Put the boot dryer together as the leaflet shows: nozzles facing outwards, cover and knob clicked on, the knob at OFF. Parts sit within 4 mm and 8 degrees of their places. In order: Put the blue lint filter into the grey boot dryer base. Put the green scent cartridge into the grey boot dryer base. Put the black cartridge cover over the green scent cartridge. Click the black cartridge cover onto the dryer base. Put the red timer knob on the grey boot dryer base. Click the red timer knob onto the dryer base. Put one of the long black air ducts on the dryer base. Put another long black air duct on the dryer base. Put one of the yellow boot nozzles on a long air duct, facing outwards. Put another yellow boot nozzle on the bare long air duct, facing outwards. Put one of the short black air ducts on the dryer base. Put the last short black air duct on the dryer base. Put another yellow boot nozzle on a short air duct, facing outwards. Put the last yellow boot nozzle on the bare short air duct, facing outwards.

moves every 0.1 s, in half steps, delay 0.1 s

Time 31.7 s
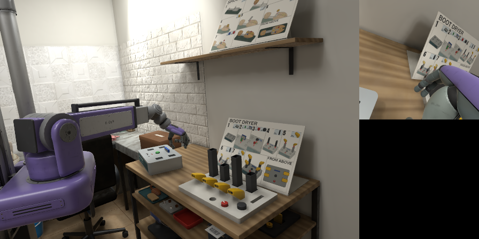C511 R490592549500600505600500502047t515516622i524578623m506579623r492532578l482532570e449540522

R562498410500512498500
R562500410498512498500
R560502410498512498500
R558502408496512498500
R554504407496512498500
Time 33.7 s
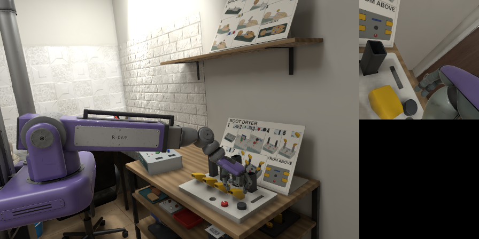C511 R542611452500600500592500461047t515516622i524578623m506579623r492532578l482532570e492555452

R510534479
R503510494498502498500
hold
R498498500
hold
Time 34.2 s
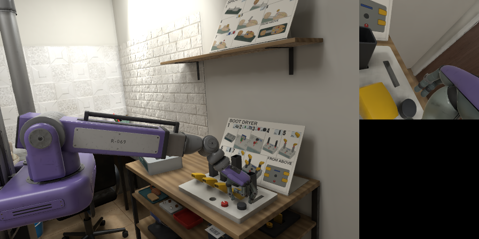C511 R543616449500600500591500459047t515516622i524578623m506579623r492532578l482532570e493559450

hold
R500500500
hold
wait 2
R498514498
R498528498502498500500
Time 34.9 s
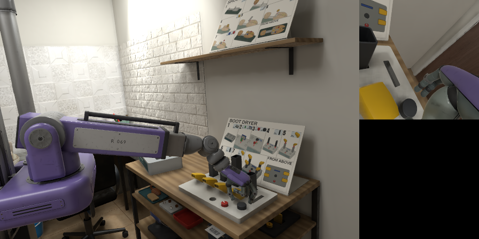C511 R543617449500600500591500459047t515516622i524578623m506579623r492532578l482532570e493560450

R500530500
R500524498
R498514498
R498504498
hold
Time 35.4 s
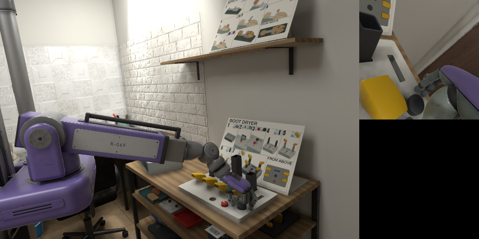C511 R543622449500600500592500460047t515517622i524578623m506579623r492532578l482532570e493564450

Rt500501500i499498500m500498500
Rt500506499i499496500m500496499r500499497l501499498
Rt501511498i499493500m500493499r500499496l501499496
Rt501511498m500494499r500499496l502499496
Rt500509498i500494499m500494499r500499496l502499496
Rt500507499i500494499m500495499r500499496l501499496
Rm500495499r500499496l501499496
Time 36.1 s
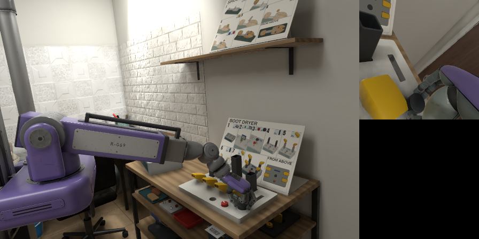C511 R543622449500600500592500460030t516527620i523571623m506572622r492530574l484531565e493564450

Rr500499496l501499496
Rt501508499i500495500m500496500r500499496l501500497
R500496500r500499496l500500498
R498478498t501509498i499495499m500495499r500499496l500501498
R492456499498500500500t501510498i499493499m500494499r500499496
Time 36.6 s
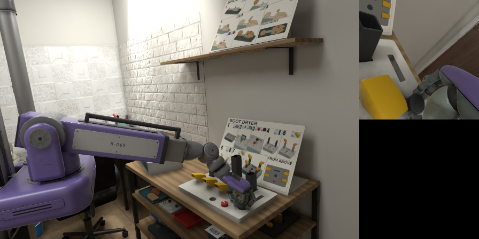C511 R543622450500600500592500460029t516526621i524570623m506570623r492529568l484530559e493563450

R480432506496496500500
R468422523494492503500r500500497l500501499
R461432552494490503500
R459452582496488502500t501511497
R461474598498488504500r499501498
